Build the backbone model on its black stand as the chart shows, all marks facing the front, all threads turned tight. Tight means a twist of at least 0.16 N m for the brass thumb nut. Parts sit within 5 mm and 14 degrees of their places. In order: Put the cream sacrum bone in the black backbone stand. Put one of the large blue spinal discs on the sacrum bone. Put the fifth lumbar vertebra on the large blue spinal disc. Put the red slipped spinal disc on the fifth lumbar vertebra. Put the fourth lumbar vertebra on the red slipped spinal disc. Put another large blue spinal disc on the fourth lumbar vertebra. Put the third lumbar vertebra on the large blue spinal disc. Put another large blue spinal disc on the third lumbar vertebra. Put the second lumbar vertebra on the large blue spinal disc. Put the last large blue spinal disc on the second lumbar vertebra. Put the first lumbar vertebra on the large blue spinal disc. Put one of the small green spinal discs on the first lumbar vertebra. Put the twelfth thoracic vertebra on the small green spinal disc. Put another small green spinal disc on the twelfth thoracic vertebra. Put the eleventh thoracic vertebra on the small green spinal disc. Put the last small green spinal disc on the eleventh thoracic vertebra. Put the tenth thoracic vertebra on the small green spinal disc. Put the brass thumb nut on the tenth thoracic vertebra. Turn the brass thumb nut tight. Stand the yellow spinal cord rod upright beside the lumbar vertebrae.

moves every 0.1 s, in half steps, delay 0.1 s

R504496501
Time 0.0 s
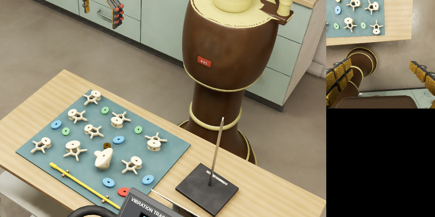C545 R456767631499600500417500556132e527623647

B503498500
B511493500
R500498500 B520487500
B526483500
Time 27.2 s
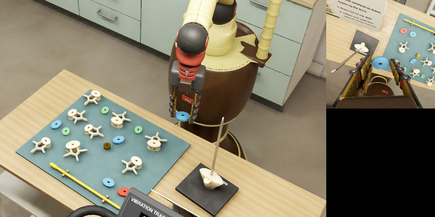C545 R530757506500600500403500522045e555663605

R573442497500542500500
R586462496500540500500
R592480498500540500500
R587498499499534497500
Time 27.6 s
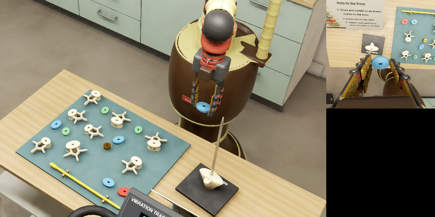C545 R546747505499600500413499550045e561661608

R572510499499526497500
R543520499499516497500
R521528501
R505530503
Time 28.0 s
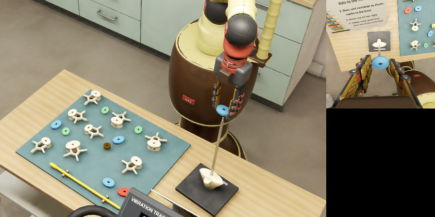C545 R559751504500600500423500563045e565661607

R499526504500500500500
R499520504
R499516504
R499508504
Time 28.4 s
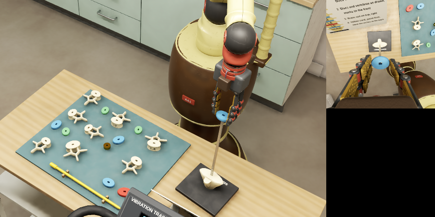C545 R559756504500600500423500563045e565662606

hold
hold
hold
R501508503
R501522503497500501500
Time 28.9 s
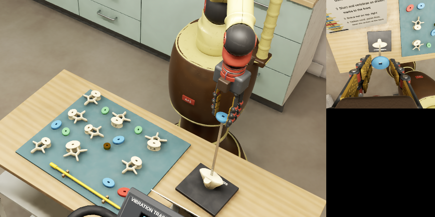C545 R559757504500600500423500563045e565662606

R502542504492500505500
R501552506485500512500
R502564508478500519500
R503570507471500522500
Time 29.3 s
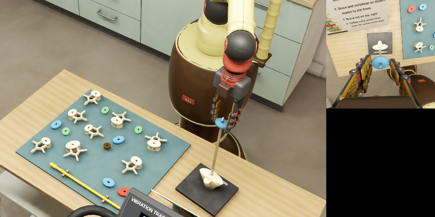C545 R559765504496600496423500564045e566662607

R503576507470500524500
R503576507470500524500
R503572507475498520500
R501570506482498512500
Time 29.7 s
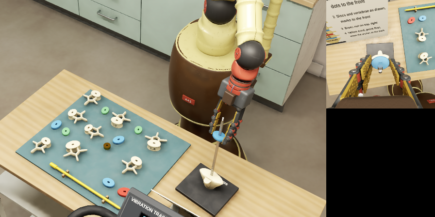C545 R560782505479595475423500564045e570662611

R499582504
R499596504496500502500
R499604504
R501604503
